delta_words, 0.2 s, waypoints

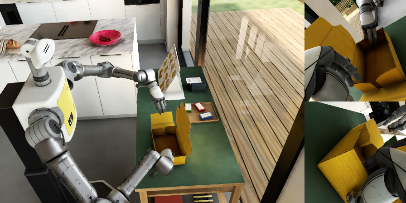R 51 1115 869, 40 88 26, -21 -19 96, 3, tips 17 42 132, 26 62 134, 6 62 134, -11 47 60. L -6 994 1185, 15 98 -12, -44 17 88, 38, tips 14 -23 134, 26 -79 136, 6 -77 135, -11 -44 72. Base. Camera 1967, -3 61 79, 100 5 0

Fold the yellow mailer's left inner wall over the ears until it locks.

R down 5 tipleft 1 close 3t504533483i498486494m499484492r500499500 L down 4 away 19 tipnear 1 ccw 3 tipright 6 close 5t500497499i500503500m500502500r500500500 B500500500
